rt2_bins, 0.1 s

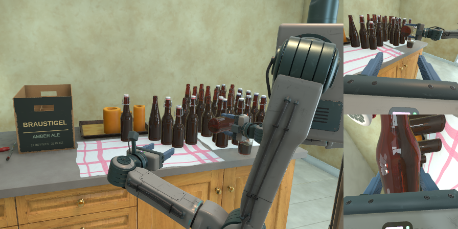R 402 -406 200, 93 -37 0, 2 5 -100, 67. L 488 61 211, -9 -100 0, -100 9 0, 72. Camera 56 893 577, 42 -87 -25, -90 -44 3

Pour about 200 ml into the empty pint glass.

0 128 128 128 128 128 128 124 128 128 128 128 128 128 87
